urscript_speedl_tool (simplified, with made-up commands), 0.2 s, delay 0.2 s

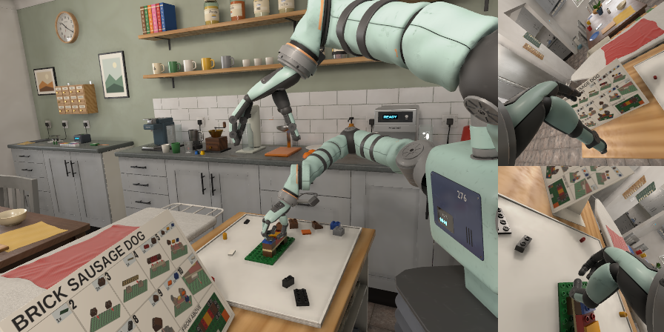R 52 450 971, 0 100 0, -93 0 -37, 2, tips 15 28 90, 15 50 92, 6 37 62. L 24 85 591, 0 100 0, 100 0 -3, 81, tips 13 10 103, 18 -89 104, 3 -90 105. Base. Camera 1385, -1 22 98, 100 6 0

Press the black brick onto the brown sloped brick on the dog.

right: speedl(in_tool([0.067, 0.029, 0.002, 0.03, 0.03, -1.22]), a=5)
right: rq_move(246)
right: set_thumb([0.000, 0.000, 0.000])
right: set_index([0.000, 0.000, 0.000])
right: set_middle([0.000, 0.000, 0.000])
left: speedl(in_tool([0.000, 0.000, 0.000, 0.00, 0.00, 0.00]), a=5)
left: rq_move(0)
left: set_thumb([0.000, 0.000, 0.000])
left: set_index([0.000, 0.000, 0.000])
left: set_middle([0.000, 0.000, 0.000])
set_base([0.000, 0.000, 0.00])
